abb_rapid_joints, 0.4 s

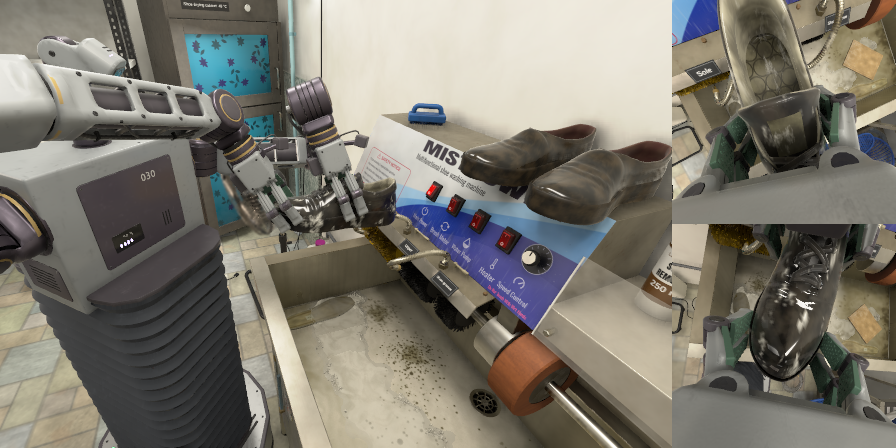R joints 136 19 -101 118 -77 62 63, 412 115 1204, 43 27 -86, 59 -81 4, 85. L joints 80 47 -50 119 -105 115 -79, 522 194 1206, 38 4 -92, 59 -78 21, 76. Torso joints 361. Camera 749 -421 1540, -33 80 -50, 92 40 2
T_ROB_R: MoveAbsJ [136.3,19.2,-101.1,118.3,-77.0,62.0,63.3], vmax, fine, tool0;
T_ROB_R: g_MoveTo 84.5;
T_ROB_L: MoveAbsJ [79.8,46.8,-50.3,119.3,-104.6,114.8,-79.5], vmax, fine, tool0;
T_ROB_L: g_MoveTo 75.6;
Set_torso [361.0];

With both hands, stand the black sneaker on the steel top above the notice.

T_ROB_R: MoveAbsJ [136.3,18.2,-98.7,110.3,-79.5,59.2,56.3], vmax, fine, tool0;
T_ROB_R: g_MoveTo 75.5;
T_ROB_L: MoveAbsJ [91.2,47.6,-54.1,110.5,-105.3,115.7,-85.8], vmax, fine, tool0;
T_ROB_L: g_MoveTo 66.6;
Set_torso [362.0];
